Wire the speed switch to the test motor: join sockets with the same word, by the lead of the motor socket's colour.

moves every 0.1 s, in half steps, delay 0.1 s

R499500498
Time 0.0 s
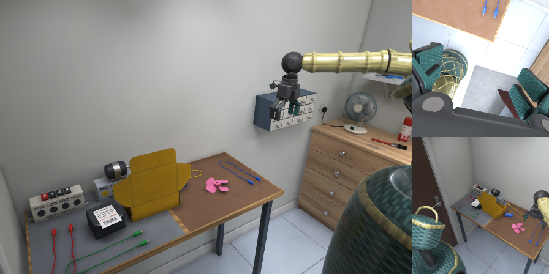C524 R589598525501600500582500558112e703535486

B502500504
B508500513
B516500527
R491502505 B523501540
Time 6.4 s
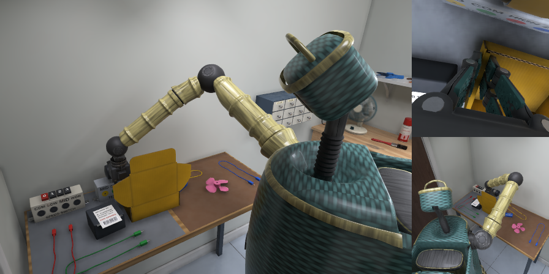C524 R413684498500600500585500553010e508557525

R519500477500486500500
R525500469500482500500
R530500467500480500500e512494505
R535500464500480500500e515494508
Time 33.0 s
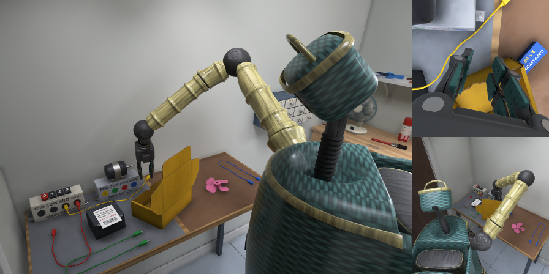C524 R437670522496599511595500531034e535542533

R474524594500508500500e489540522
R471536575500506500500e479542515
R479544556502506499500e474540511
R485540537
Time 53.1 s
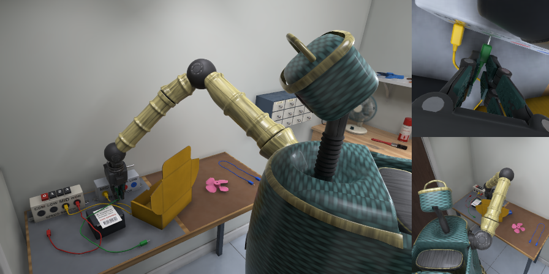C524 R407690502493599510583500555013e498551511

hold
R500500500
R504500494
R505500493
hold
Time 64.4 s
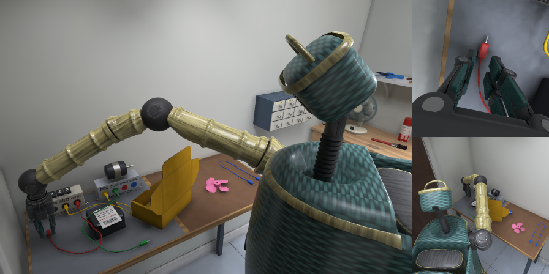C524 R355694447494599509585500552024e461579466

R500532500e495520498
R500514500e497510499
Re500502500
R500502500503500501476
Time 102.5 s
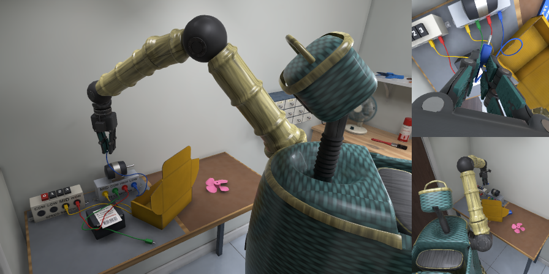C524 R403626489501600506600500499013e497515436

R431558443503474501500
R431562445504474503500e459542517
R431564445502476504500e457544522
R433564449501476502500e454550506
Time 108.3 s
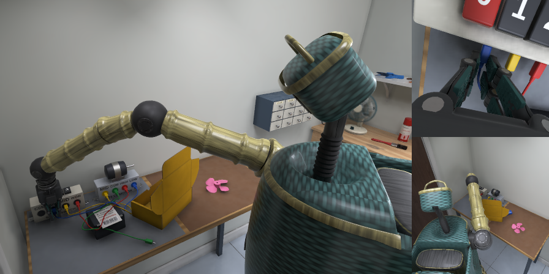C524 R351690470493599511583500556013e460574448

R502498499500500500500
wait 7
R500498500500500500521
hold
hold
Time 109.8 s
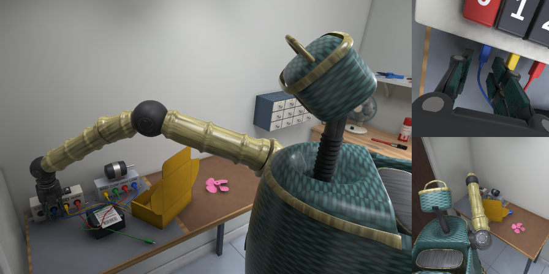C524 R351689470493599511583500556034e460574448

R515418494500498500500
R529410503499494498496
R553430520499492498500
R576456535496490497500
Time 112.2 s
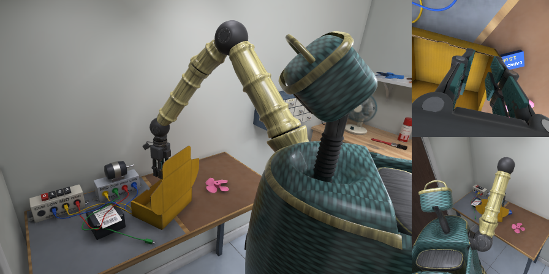C524 R458671523499600500553500585030e526516499

R546518524
R528516515
R512508505
hold
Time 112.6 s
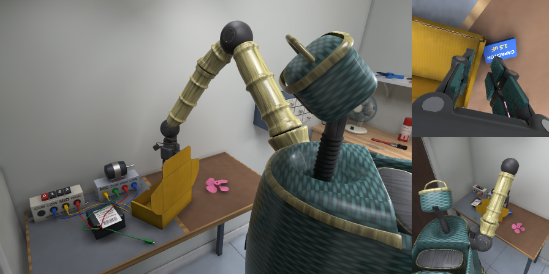C524 R465674527500600500553500585030e528516502

hold
hold
R500502500
R496512497500498500500
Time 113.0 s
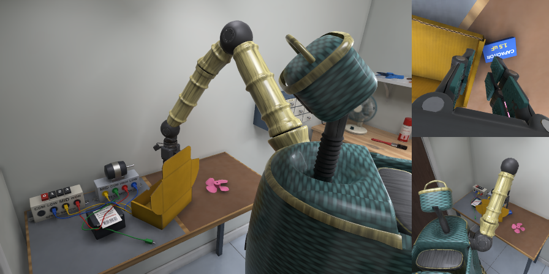C524 R465674527500600500553500585030e528516502

R492524493
R492534493500498500500
R496538497
R500532500
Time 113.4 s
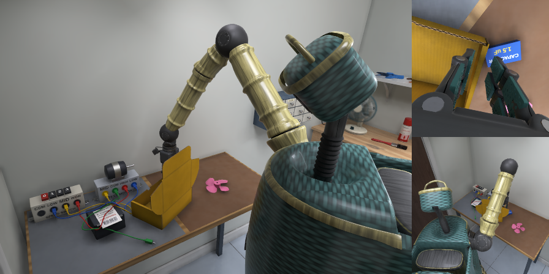C524 R464680526500600500552500586030e524519503

R502520499
R501508497
hold
hold
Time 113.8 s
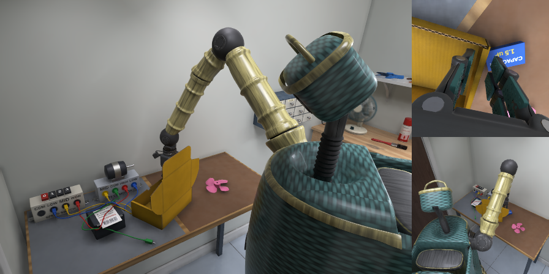C524 R464684526500600500552500586030e521522504

R500500500500500500479
hold
hold
hold
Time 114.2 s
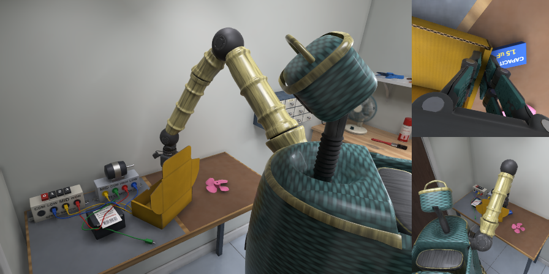C524 R464684526500600500552500586010e521522504

R499498498
R499498498500504500500
R498498496500508500500
R497500495500512500500
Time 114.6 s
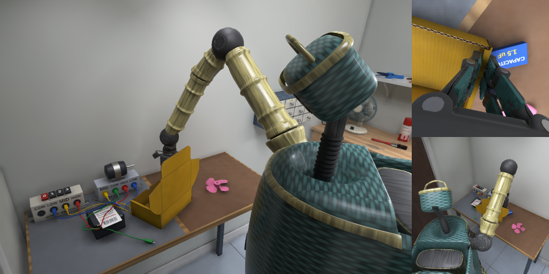C524 R464684526500600500554500584010e521522503

R497500495500514500500e495500496
R495498496500518500500
R495498496500520500500
R495500494500520500500
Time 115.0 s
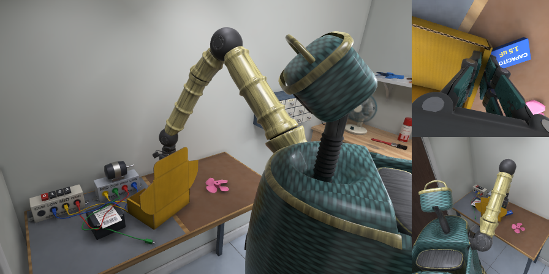C524 R463684525500600500563500578010e520522502

R495500494500520500500
R495498496500520500500
R495498496500520500500
R495498496500518500500
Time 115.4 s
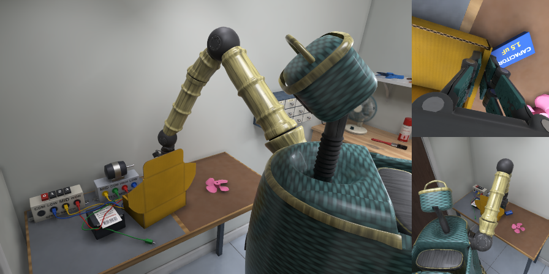C524 R462684524500600500574500567010e516521498

R494500496500516500500
R496500497500514500500
R497500499500512500500
R499498498
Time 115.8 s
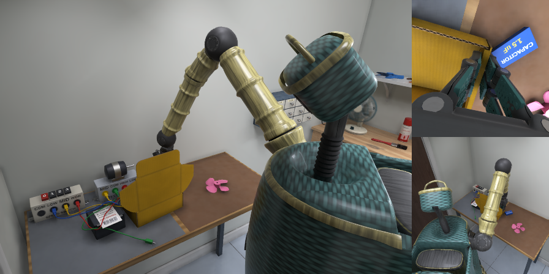C524 R461684523500600500580500559010e514521496

hold
hold
hold
R500500500500502500520
hold
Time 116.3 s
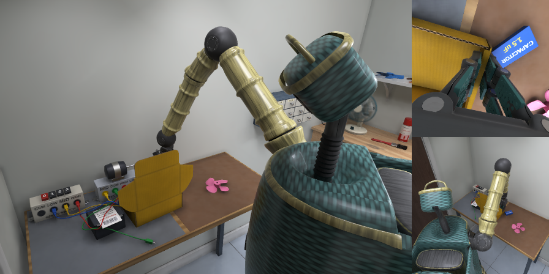C524 R461684523500600500581500559010e514521496

hold
hold
hold
hold
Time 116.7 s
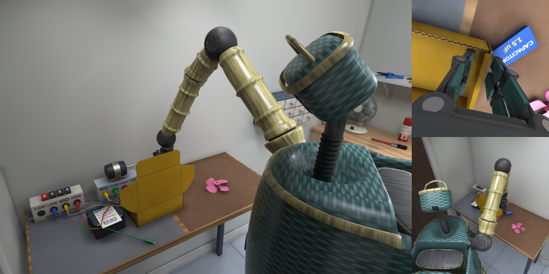C524 R461684523500600500581500558030e514521496

R500486500
R500460500
R503444510500506500500
R509444527500518500500
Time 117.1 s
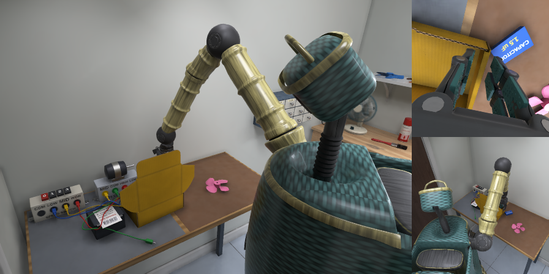C524 R461678524500600500581500558030e516519495

R511460544500528500530
R513484552498534501500
R511500553498536501500
R513506552500536500500
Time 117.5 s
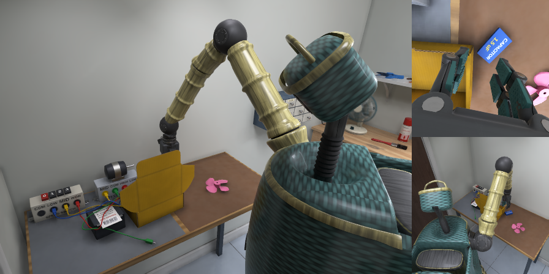C524 R463672533500600499592501539059e522515494

R510512546502536499500
R509524540502538499500
R508542529500536500500e476530519
R504556516500532500500
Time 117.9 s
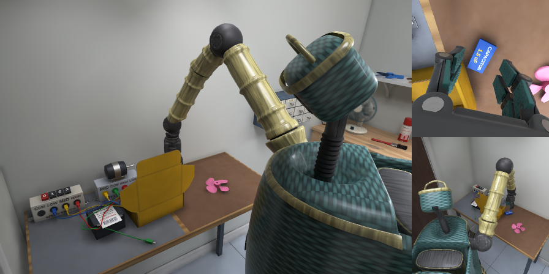C524 R466677543500600500600500509060e518521498

R503558505500522500500
R500548500
R498528496501502502500
R501512497
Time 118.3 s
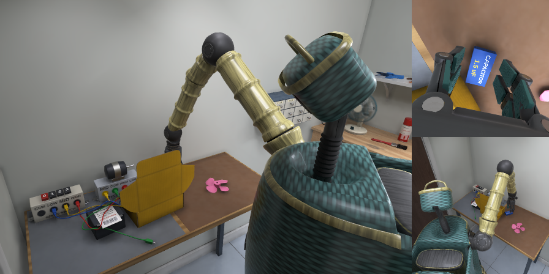C524 R466687544500600500600500499060e513526501

hold
hold
hold
hold
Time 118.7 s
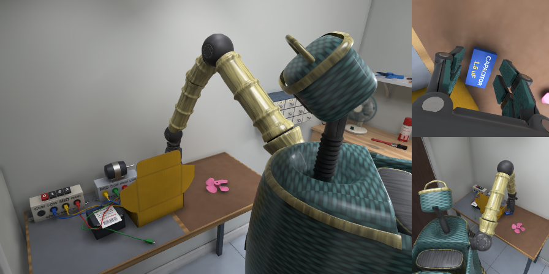C524 R466688544499600500600501499060e512527501

hold
R499498498
hold
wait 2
R507510501
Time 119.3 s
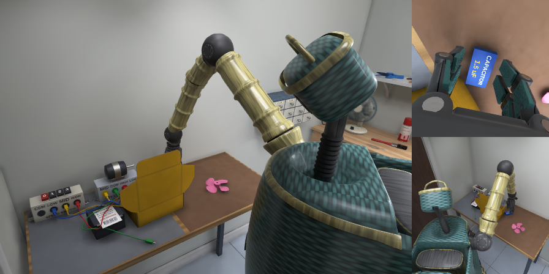C524 R466688544499600500600501499060e512527501

R513522503501500497500
R510534502
R503538501
R500532500
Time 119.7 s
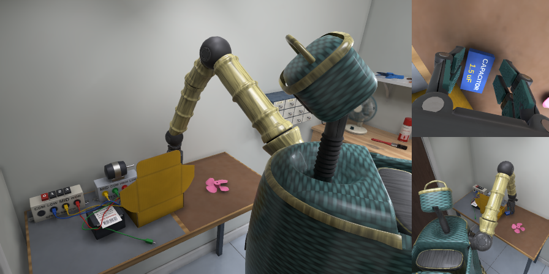C524 R468693544501600500600499499060e510530503

R500520500
R499508498
R499500498
R499498498500500500483
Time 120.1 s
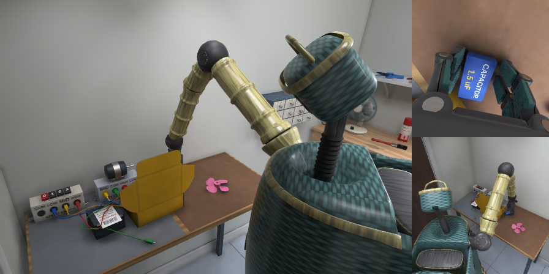C524 R468697544501600500600499499060e508533504

hold
hold
hold
hold
R504500500500506500500
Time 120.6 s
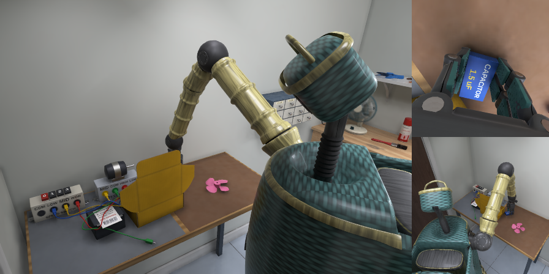C524 R468697544501600500600499499044e508533504

R509500500500512500500
R514500497500518500500
R518500495500524500500
R521500496500528500500
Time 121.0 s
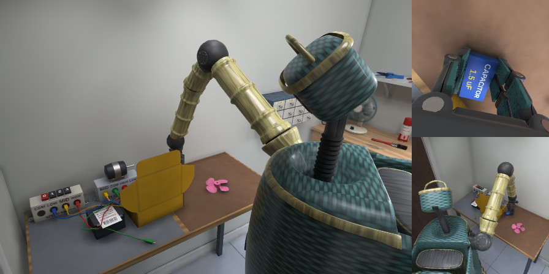C524 R470697544501600500599499486044e508532503

R521500496500530500500
R522500495500530500500
R522500495500528500500
R520500494500526500500
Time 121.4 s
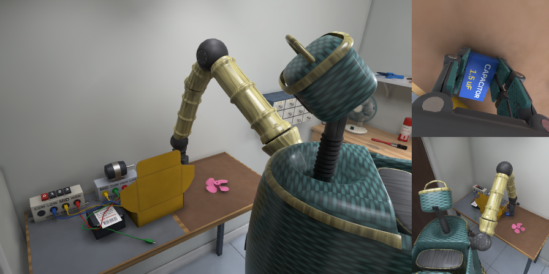C524 R474697543500600500594500467044e508531502

R518500495500526500500
R514500497500520500500
R512500496500514500500
R505500497500508500500
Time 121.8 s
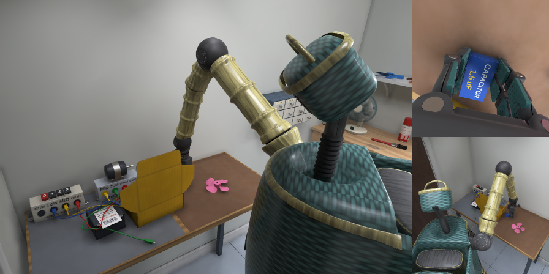C524 R478697543500600500587500450044e507530500

hold
hold
hold
R500500500500500500516
hold
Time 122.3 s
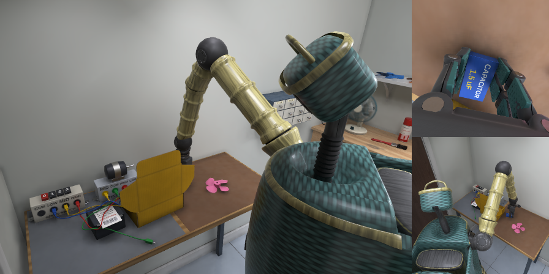C524 R478697543500600500586500449044e507530500

hold
hold
R501494497
R501470497
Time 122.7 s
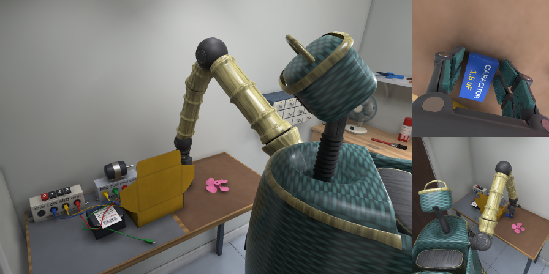C524 R478697543500600500586500449061e507530500

R499442498
R498414496e532444461
R494400492500500500474e536438448
R476402476e524442434
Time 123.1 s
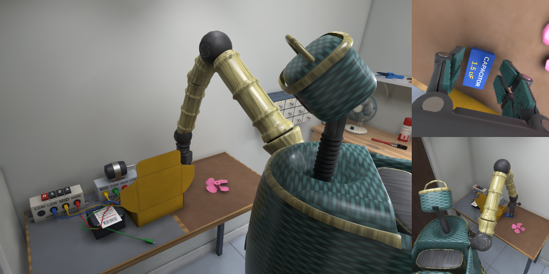C524 R478686543500600500586500449060e511523495

R458416458
R439444442
R424472431
R420492427
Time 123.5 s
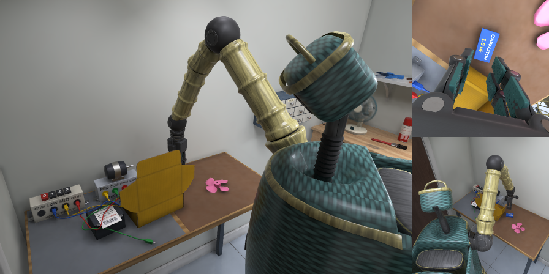C524 R470669534500600500586500449034e513513479

R421500424
R421502424
R418500423
R421500424
